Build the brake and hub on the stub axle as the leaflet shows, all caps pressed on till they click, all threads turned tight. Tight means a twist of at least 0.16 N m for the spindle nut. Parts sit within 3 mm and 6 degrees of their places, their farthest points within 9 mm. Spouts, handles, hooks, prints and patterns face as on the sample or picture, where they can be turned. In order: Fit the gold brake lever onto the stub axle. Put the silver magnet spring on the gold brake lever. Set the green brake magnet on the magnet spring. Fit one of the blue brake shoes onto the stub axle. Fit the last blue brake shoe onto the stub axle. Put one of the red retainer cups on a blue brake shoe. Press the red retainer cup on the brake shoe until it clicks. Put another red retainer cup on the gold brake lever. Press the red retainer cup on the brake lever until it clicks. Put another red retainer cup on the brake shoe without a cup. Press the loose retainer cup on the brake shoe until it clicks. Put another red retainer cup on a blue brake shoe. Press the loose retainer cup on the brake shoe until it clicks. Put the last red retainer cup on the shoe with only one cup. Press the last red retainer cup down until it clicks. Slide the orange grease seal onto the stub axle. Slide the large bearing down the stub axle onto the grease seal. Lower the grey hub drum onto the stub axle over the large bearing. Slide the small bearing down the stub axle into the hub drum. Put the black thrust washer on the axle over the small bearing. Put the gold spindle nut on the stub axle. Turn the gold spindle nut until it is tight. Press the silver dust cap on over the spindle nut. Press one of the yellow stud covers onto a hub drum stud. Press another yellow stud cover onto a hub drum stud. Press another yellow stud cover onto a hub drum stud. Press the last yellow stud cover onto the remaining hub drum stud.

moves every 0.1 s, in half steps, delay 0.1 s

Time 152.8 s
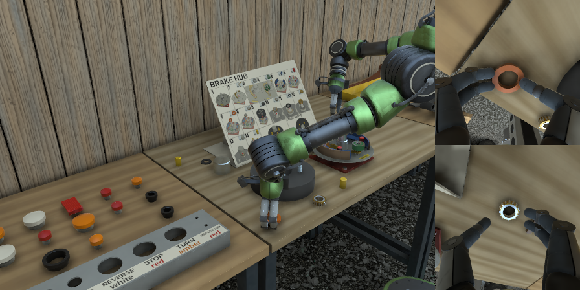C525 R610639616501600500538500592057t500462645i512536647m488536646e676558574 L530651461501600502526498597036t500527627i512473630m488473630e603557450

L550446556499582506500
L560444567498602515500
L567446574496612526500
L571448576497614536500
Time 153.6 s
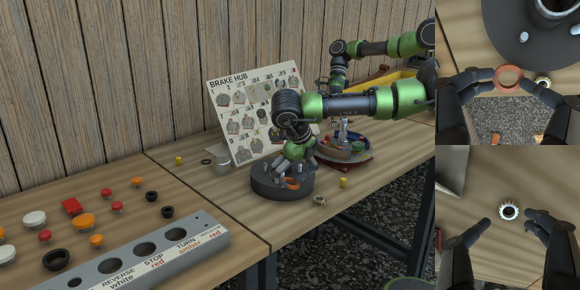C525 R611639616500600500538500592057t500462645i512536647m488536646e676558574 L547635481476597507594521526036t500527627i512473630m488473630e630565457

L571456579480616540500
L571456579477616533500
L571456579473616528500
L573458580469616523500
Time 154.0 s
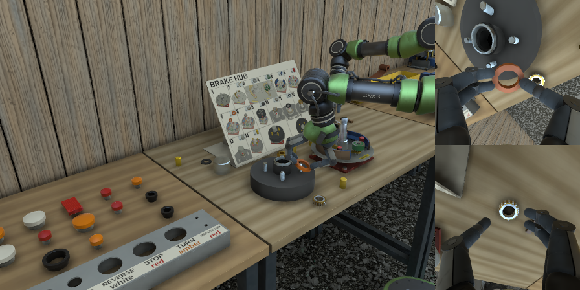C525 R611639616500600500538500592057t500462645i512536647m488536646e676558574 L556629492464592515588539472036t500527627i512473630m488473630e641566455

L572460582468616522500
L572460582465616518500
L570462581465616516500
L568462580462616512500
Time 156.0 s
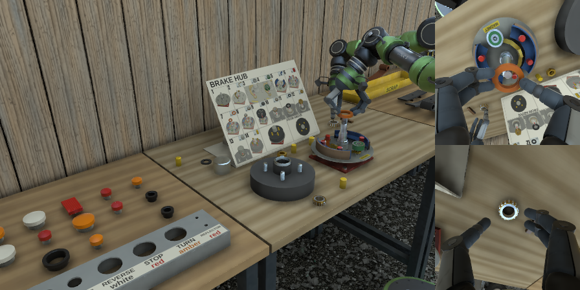C525 R611639616500600500538500592057t500462645i512536647m488536646e676558574 L598614545496600499401496487036t500527627i512473630m488473630e641565464

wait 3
L500500496
hold
Lt500481489m500514495
L500498496
hold
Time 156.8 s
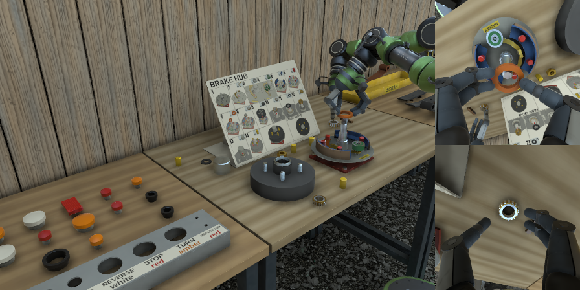C525 R611639616500600500538500592057t500462645i512536647m488536646e676558574 L598615545496600499401496487036t500526627i512473630m488473630e641565464

hold
hold
L501500498498500499500
L502504501497500498500
L502512501
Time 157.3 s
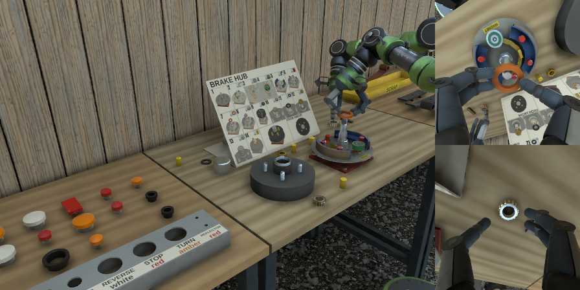C525 R611639616500600500538500592057t500462645i512536647m488536646e676558574 L598615544496600498401496487036t500526627i512473630m488473630e641565464

L500522500
L501536498
L501548498
L502556497
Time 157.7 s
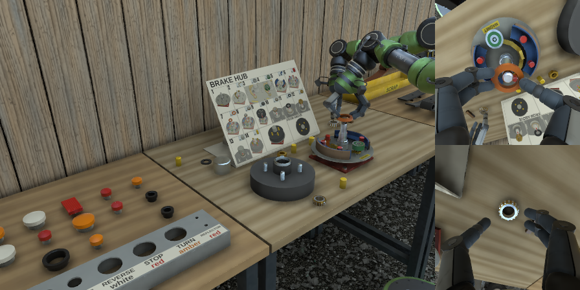C525 R611639616500600500538500592057t500462645i512536647m488536646e676558574 L598619545497600497401496487036t500526627i512473630m488473630e641565465

L502560497
L501562498
L501562498500500500500
L501562498
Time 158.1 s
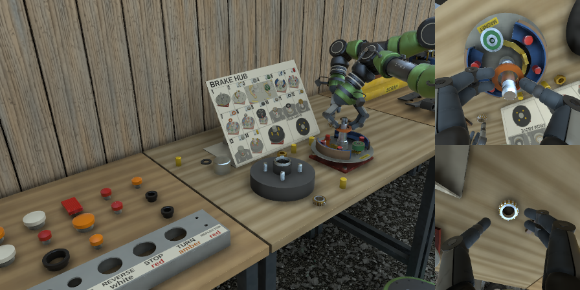C525 R611639616500600500538500592057t500462645i512536647m488536646e676558574 L598629545497600497401496487036t500526627i512473630m488473630e641565466

L501560498
L500556496
L500546496
L502524497
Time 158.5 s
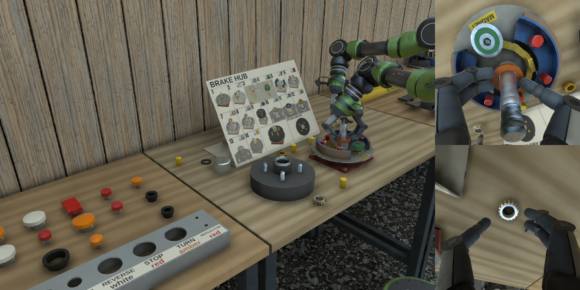C525 R611639616500600500538500592057t500462645i512536647m488536646e676558574 L598638545497600497401496487036t500526626i512473630m488472630e640565467

L502508497
L502502497
hold
hold
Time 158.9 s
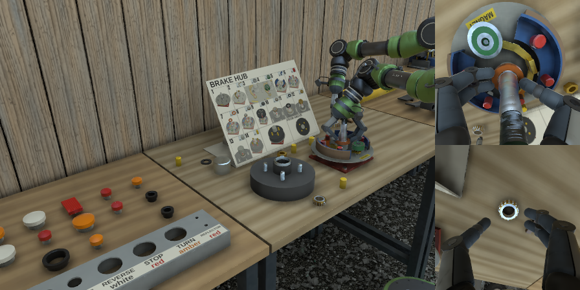C525 R611639616500600500538500592057t500462645i512536647m488536646e676557574 L598638545497600497401496487036t500526626i512473630m488473630e640565467

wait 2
Lt500490496i500508498m500508498
Lt500499500i500501500m500501500
Lt500502500i500499500m500499500
Lt500503500i500497500m500497500
Lt500504502i500496500m500496500
L500500496t500506506i500494503m500495503
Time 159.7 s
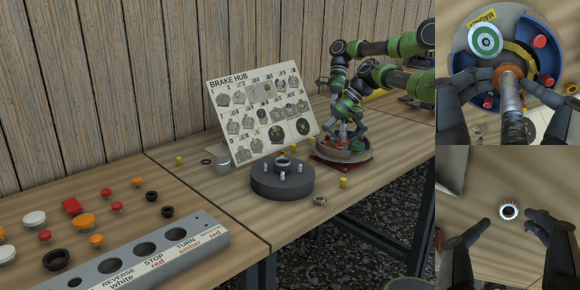C525 R611639616500600500538500592057t500462645i512536647m488536646e676558574 L598638545496600497401496487039t500527626i512471631m488471631e640565467

Lt500508508i500496503
Lt500509507
Lt500506504
Lt500501500
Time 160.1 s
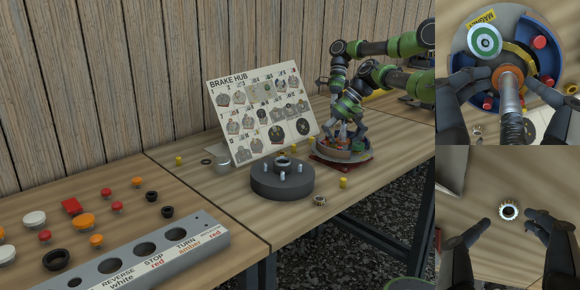C525 R610639616500600500538500592057t500462645i512536647m488536646e676558574 L598638545497600497401496487053t500537634i512466633m488466633e640565467

Lt500498498
Lt500497498
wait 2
R501486498 L501484498
R501476498500502500500 L501464498
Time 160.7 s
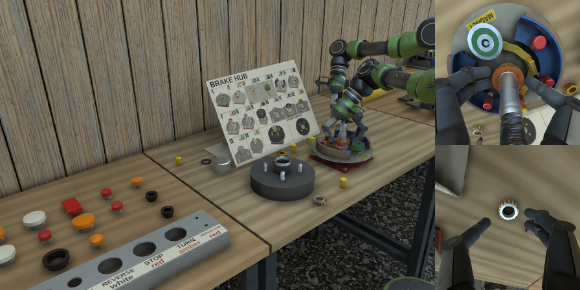C525 R611639616500600500538500592057t500462645i512536647m488536646e676558574 L598638545497600497401496487052t500535632i512466633m488466633e640565467

R501484498500514500500 L499432494
R501504498500526500500 L497404486
R501524498500530500500 L493386470
R498534499500526500500 L487380452
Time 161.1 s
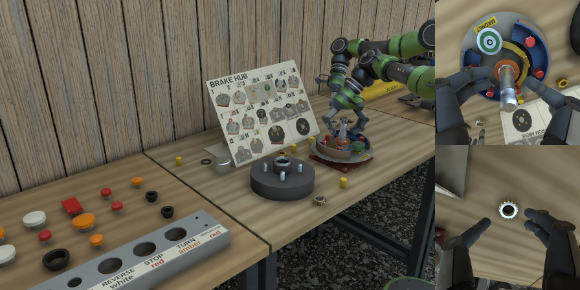C525 R611638617501600500545500589057t500462645i512536647m488536646e677558573 L598628544497600497401496488052t500535632i512466633m488466633e641565465

R498528499 L480392429501500498500
L472410408
R501504498502504501500 L468438389502500497500
L463466376
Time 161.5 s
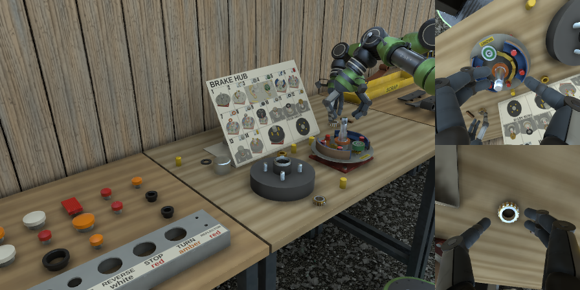C525 R610642617501600500553500585057t500462645i512536647m488536646e677558573 L594611531498600498401498487052t500535632i512466633m488466633e644566454

R502498497 L462496371501500498500
L464522372501500498500
L466548383501500498500
L473566399
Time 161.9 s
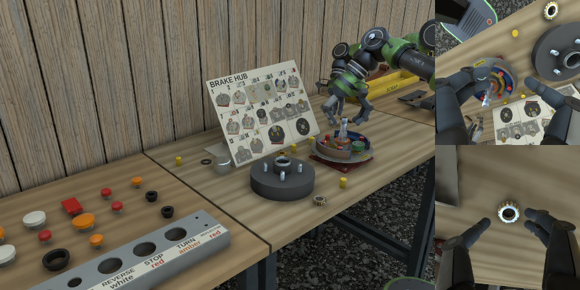C525 R610642616500600500554500584057t500462645i512536647m488536646e678558573 L589611514499600499401499488052t500535632i512466633m488466633e649565444

L481570427503500499500
L491560454
L495540478
L499520490
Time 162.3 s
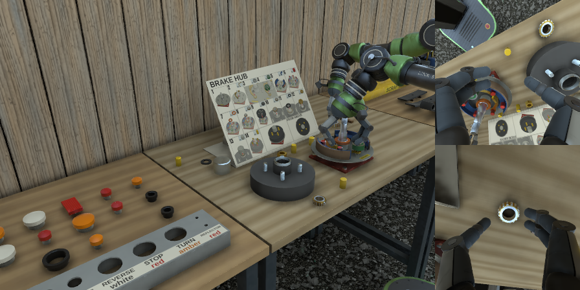C525 R610642616500600500554500584057t500462645i512536647m488536646e677558573 L586621503500600500401500488052t500535632i512466633m488466633e657563437

hold
hold
hold
R504514498
R506528499
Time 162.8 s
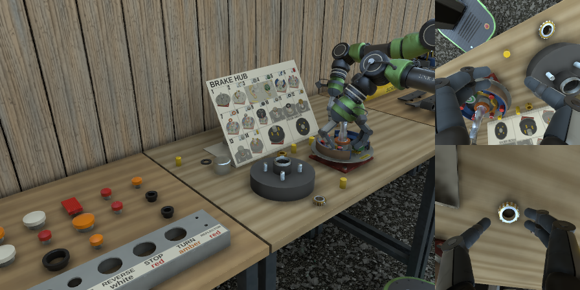C525 R610642617500600500554500584057t500462645i512536647m488536646e677558573 L586623502500600500401500488052t500535632i512466633m488466633e658563437

R506540499
R503540499
R501530498
hold
